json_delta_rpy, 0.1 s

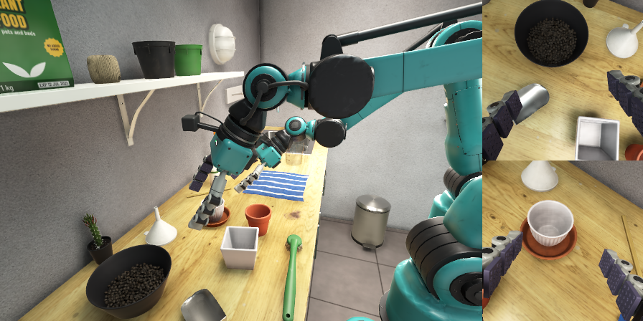R 573 179 120, 44 65 -62, 83 -56 0, 89. L 404 434 225, 43 35 -83, 82 -55 19, 97. Camera 44 637 470, 69 -63 -37, -69 -73 -5

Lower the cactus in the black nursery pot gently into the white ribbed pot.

{"right": {"position": {"x": -5.4, "y": -21.9, "z": 6.9}, "rotation": {"roll": 0.2, "pitch": 0.0, "yaw": -0.7}}, "left": {"position": {"x": 19.4, "y": 9.9, "z": -8.9}, "rotation": {"roll": 2.0, "pitch": -0.6, "yaw": -1.6}, "grip": 0.81}}
